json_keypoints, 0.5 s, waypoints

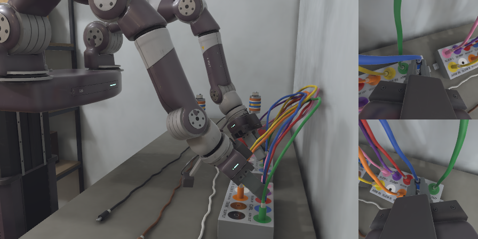R 600 -142 973, 63 35 -69, 49 -87 0, 13. L 600 113 974, 59 -31 -75, -47 -88 0, 12. Base. Camera 612 -810 1257, -27 94 -20, 96 27 0
{"right": {"points": [524.9, -183.9, 1056.7, 592.4, -127.6, 973.3, 608.3, -156.0, 973.4]}, "left": {"points": [530.2, 150.9, 1063.8, 592.8, 98.9, 974.2, 608.2, 127.4, 974.2]}, "base": [0.0, 0.0, 0.000]}

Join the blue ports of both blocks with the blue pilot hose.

{"right": {"points": [525.4, -183.7, 1047.0, 596.0, -132.7, 963.8, 606.0, -150.4, 963.9]}, "left": {"points": [529.4, 150.6, 1054.4, 595.1, 104.0, 964.9, 604.6, 121.7, 964.9]}, "base": [0.0, 0.2, 0.000]}
